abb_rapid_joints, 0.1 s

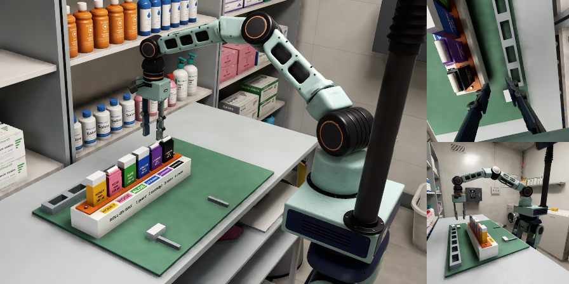R joints 24 58 36 62 -32 69 -81, 666 -70 137, 0 0 -100, 100 1 0, 41. Torso joints 435. Base. Camera -249 1133 847, 44 -78 -44, -85 -52 6
MoveAbsJ [23.7,58.3,35.9,61.7,-31.9,69.3,-81.2], vmax, fine, tool0;
g_MoveTo 41.0;
Set_torso [435.3];
Set_base [0.0,0.0,0.0];

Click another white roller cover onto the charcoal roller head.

MoveAbsJ [25.4,62.8,34.5,56.6,-32.7,68.9,-85.8], vmax, fine, tool0;
Set_base [0.0,0.1,0.0];
